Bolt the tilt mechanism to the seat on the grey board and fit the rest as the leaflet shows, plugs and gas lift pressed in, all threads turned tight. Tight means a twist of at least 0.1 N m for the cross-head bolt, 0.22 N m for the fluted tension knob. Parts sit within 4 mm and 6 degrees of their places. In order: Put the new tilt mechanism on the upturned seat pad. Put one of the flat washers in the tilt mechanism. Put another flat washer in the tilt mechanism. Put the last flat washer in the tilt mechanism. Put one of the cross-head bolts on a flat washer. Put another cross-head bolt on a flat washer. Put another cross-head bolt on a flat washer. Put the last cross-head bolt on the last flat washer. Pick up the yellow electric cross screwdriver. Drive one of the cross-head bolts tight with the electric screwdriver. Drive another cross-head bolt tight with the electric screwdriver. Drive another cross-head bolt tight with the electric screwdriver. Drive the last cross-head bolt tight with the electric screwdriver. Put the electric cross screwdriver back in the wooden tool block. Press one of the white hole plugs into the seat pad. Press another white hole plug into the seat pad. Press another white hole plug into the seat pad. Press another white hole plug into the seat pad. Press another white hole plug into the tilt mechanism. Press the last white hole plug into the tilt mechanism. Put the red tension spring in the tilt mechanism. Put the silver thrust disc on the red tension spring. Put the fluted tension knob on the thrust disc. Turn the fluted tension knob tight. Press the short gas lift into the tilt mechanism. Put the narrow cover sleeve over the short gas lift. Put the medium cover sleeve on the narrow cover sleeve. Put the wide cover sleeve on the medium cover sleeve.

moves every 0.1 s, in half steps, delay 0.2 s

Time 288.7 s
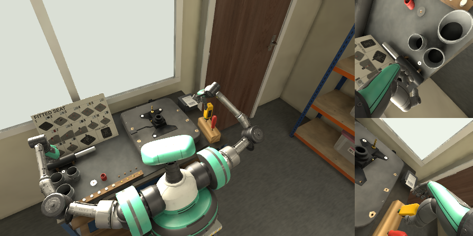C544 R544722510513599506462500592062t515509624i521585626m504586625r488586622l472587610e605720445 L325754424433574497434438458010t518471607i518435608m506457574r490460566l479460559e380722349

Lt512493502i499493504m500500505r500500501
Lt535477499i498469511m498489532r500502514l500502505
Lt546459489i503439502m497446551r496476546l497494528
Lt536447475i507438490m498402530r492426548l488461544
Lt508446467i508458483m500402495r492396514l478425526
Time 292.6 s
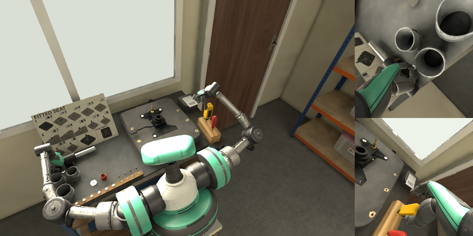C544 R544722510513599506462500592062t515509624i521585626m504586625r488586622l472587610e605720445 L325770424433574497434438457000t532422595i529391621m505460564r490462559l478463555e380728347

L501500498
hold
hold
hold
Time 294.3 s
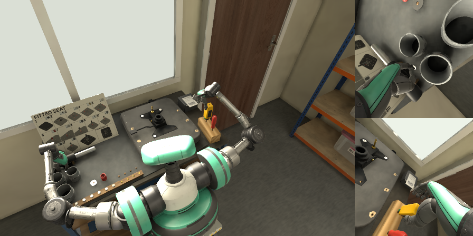C544 R544722510513599506462500592062t515509624i521585626m504586625r488586622l472587610e605720445 L331770427433574497434438457000t532422595i529391622m505460564r490462559l478463555e380728347

hold
L500500500i501496498
Li501498499
hold
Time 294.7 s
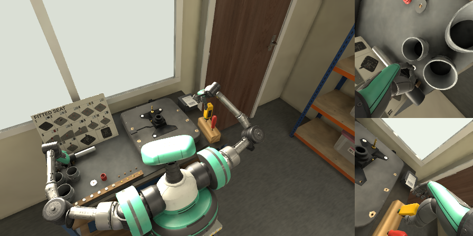C544 R544722510513599506462500592062t515509624i521585626m504586625r488586622l472587610e605720445 L333771427433574497434438457000t532422595i529391621m505460564r490462559l478463555e380728346

hold
L505500503i500499500
L519500511
L534500517
L541500520i501498500
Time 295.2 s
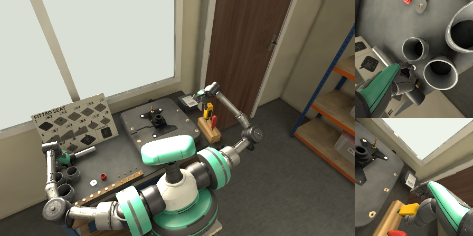C544 R544722510513599506462500592062t515509624i521585626m504586625r488586622l472587610e605720445 L334771428433574497434438457000t532422595i529391621m505460564r490462559l478463555e380728347

L545500522
L546502521i501497499
L545502518
L543500517
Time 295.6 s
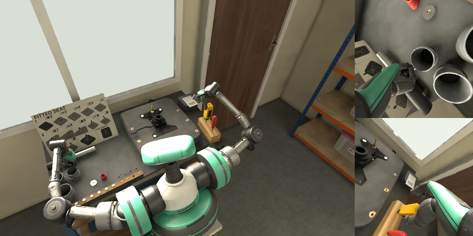C544 R544722510513599506462500592062t515509624i521585626m504586625r488586622l472587610e605720445 L343770432433574497434438457000t532422595i529391622m505460564r490462559l478463555e380729348

L544500515i501496499
L546502512i501496499
L548502508
L542502507i501495498
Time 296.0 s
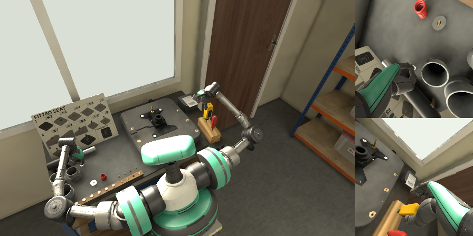C544 R544722510513599506462500592062t515509624i521585626m504586625r488586622l472587610e605720445 L352770436432574497434438457000t532422595i529391622m505460564r490462559l478463555e380729349

L529502505
L515502501
Li501495498
hold
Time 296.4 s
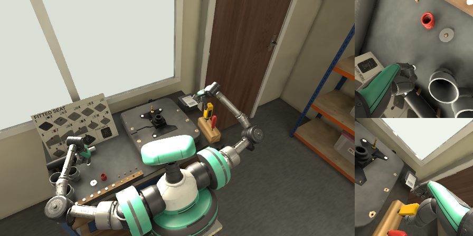C544 R544722510513599506462500592062t515509624i521585626m504586625r488586622l472587610e605720445 L360770437433574497434438457000t532422595i528390622m505460564r490462559l478463555e381730349

Li502496498
hold
hold
L498496499i502498498
L498486499
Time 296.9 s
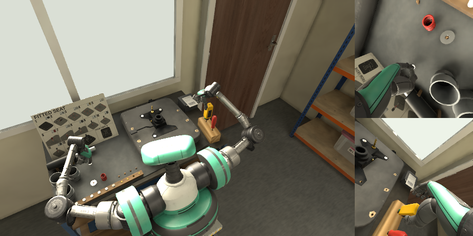C544 R544722510513599506462500592062t515509624i521585626m504586625r488586622l472587610e605720445 L361770437433574497434438457000t532422595i529387621m505460564r490462559l478463555e381730349

L498484499i501502500
Li499504502
hold
hold
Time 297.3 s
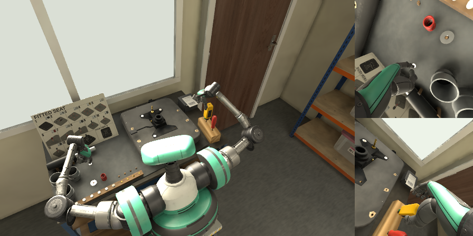C544 R544722510513599506462500592062t515509624i521585626m504586625r488586622l472587610e605720445 L360768437433574497434438457000t532422595i530388620m505460564r490462559l478463555e381729350

Lt500501501i499501501
Lt500510511i497501501m500500501
Lt496535527i492502502m501499504r500500502l500499500
Lt490563530i490504502m501498507l501499501
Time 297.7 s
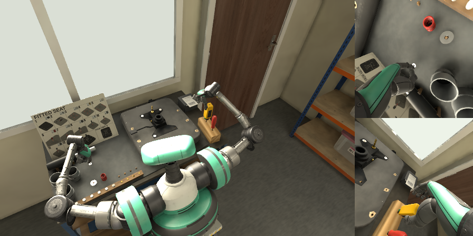C544 R544722510513599506462500592062t515509624i521585626m504586625r488586622l472587610e605720445 L360768437433574497434438458000t532422595i529390621m505460564r490462559l478463555e381729350

Lt487570520i491504502m501499506r500499504l501499504
Lt486559504i493503501m500497507r500499504l501499504
Lt491535496
Lt495516496
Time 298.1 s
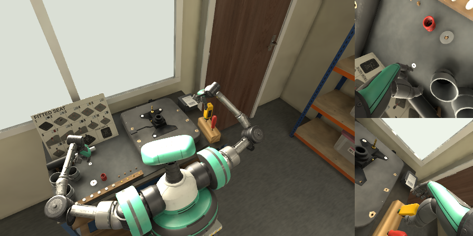C544 R544722510513599506462500592062t515509624i521585626m504586625r488586622l472587610e605720445 L360768437433574497434438458047t522488628i518393624m506459570r490462562l479462557e381729350

Lr500499501l500499501
L502498501501500498500t499494501i500503501r500499502
L510494503501500489500t500488501i500509501l500500501
L517494507502502480500t500489501i500512501
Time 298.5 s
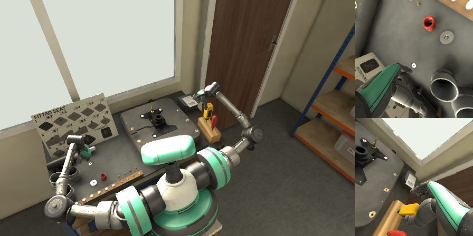C544 R544722510513599506462500592062t515509624i521585626m504586625r488586622l472587610e605720445 L360768437433574497434438458071t515512623i515395624m506456574r490461564l479461559e381729350

L521498507501502473500t500491499i500512499
L521504507501502469500t500491494i500512491
L521510507502504467500t500488486i501513483
L518512508503504465500t501489483i501511484
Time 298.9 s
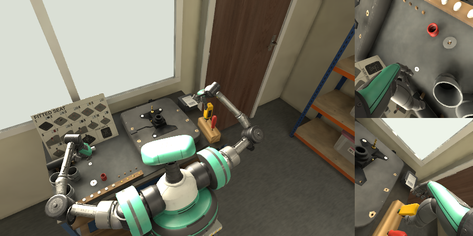C544 R544722510513599506462500592062t515509624i521585626m504586625r488586622l472587610e605720445 L365768438445584498425449458050t515498624i515410625m506456574r490460566l478461560e381730352

L515518506503502465500t501491488i501510491
L513520505502502467500t501490494i501510498
L511522504500504466500t500490498i500505500
L510522503500502466500t500495499i500505500
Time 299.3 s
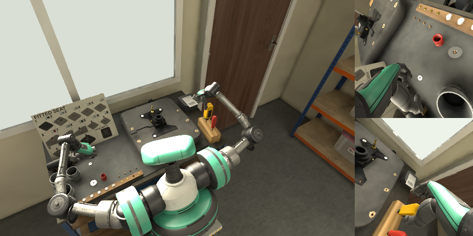C544 R544722510513599506462500592062t515509624i521585626m504586625r488586622l472587610e605720445 L369772440468595501414471459028t517484608i516425608m506456574r490460566l478461560e381733354

L509526505502502467500i500504500
L505526503503502470500
L506526501502502476500t501500500e506510515
L504520500501502485500t500497500
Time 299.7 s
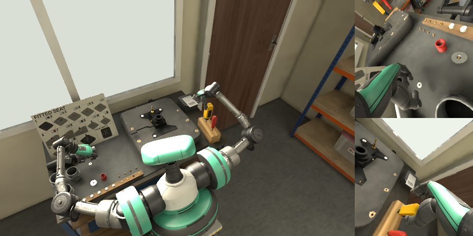C544 R544722510513599506462500592062t515509624i521585626m504586625r488586622l472587610e605720445 L372777441493600502408494461018t517477606i517432608m506456574r490460566l478461560e383737358

L502510501t500499500i500501499
L500504500499500497500t500498499i501504498m500500499r500499499l501500499
Lt500498500i500501500m500501500r500499500
Lt500498500i500502500
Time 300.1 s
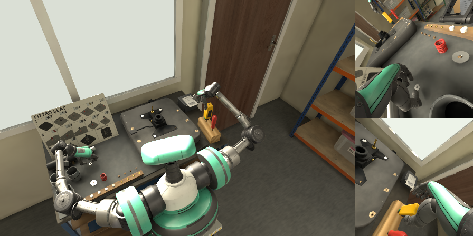C544 R544722510513599506462500592062t515509624i521585626m504586625r488586622l472587610e605720445 L373781441503600503408504462016t517475606i517433608m506456574r490460566l478461560e383738360

Li499498501m500500501r500500501
L500502500i500499500l500500501
L499506502
L500510500
L498510499
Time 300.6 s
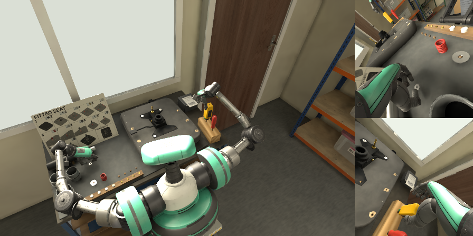C544 R544722510513599506462500592062t515509624i521585626m504586625r488586622l472587610e605720445 L373781441503600502408504462013t517473606i517434608m506457574r490460566l479461560e384738360

L498508499
L500508500
L502508501
L500510500
